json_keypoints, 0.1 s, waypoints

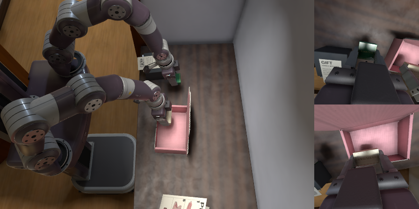R 441 33 98, 24 -2 -97, -8 -100 0, 69. L 478 215 108, 23 1 -97, 3 -100 0, 48. Base. Camera 468 -394 1119, -6 43 -90, 100 1 -6
{"right": {"points": [412.4, 35.3, 214.9, 444.6, 77.4, 98.4, 437.9, -11.1, 98.4]}, "left": {"points": [449.9, 214.1, 225.2, 478.9, 181.0, 108.5, 476.7, 249.0, 108.5]}, "base": [0.0, 0.0, 0.000]}

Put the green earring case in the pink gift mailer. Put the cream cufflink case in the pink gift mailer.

{"right": {"points": [412.4, 35.3, 184.9, 444.3, 72.8, 68.4, 438.3, -6.5, 68.4]}, "left": {"points": [449.9, 214.1, 225.2, 478.8, 185.9, 108.5, 476.8, 244.2, 108.5]}, "base": [0.6, -0.6, 0.000]}
